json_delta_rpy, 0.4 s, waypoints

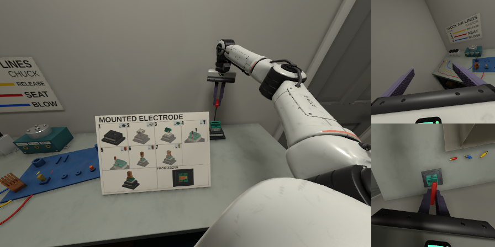R 488 -607 1088, 0 0 -100, 82 57 0, 15. L 398 490 1341, 94 21 -26, 11 -93 -34, 128. Base. Head -42 34. Camera 136 -59 1374, 62 -55 -56, -67 -74 0

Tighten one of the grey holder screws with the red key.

{"right": {"position": {"x": 0.1, "y": 0.2, "z": -3.4}, "rotation": {"roll": -0.3, "pitch": 0.3, "yaw": 19.4}, "grip": 0.00}, "left": {"position": {"x": 0.1, "y": 0.1, "z": -0.1}}, "head": {"pan": 0.1, "tilt": 0.0}}
